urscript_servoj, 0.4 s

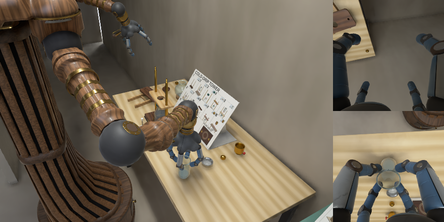R joints 84 79 -119 121 65 -72 -1, 471 -431 819, 0 0 -100, 71 71 0, 52, tips 0 -36 178, 36 -1 177, 0 36 177, -36 0 177. L joints 90 96 -101 137 55 -72 8, 558 490 1052, 45 24 -86, -65 75 -13, 178, tips 0 99 179, 99 0 179, 0 -99 179, -98 0 179. Torso joints 371. Base. Camera 91 -1104 1642, 32 75 -58, 92 -39 0
servoj([1.4678, 1.3851, -2.0696, 2.1122, 1.1313, -1.2565, -0.0250]) # right
rq_move(187) # right
set_thumb([0.000, -0.036, 0.178]) # right
set_index([0.036, -0.001, 0.177]) # right
set_middle([0.000, 0.036, 0.177]) # right
set_ring([-0.036, 0.000, 0.177]) # right
servoj([1.5688, 1.6756, -1.7707, 2.3829, 0.9557, -1.2484, 0.1423]) # left
rq_move(23) # left
set_thumb([0.000, 0.099, 0.179]) # left
set_index([0.099, 0.000, 0.179]) # left
set_middle([0.000, -0.099, 0.179]) # left
set_ring([-0.098, 0.000, 0.179]) # left
set_torso([0.371])
set_base([0.000, 0.000, 0.0000])

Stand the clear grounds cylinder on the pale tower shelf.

servoj([1.4712, 1.4092, -2.0376, 2.1396, 1.1636, -1.2776, -0.0197]) # right
rq_move(206) # right
set_thumb([0.000, -0.024, 0.173]) # right
set_index([0.018, 0.000, 0.170]) # right
set_middle([0.000, 0.017, 0.170]) # right
set_ring([-0.017, 0.000, 0.170]) # right
set_base([0.000, 0.000, -0.0001])
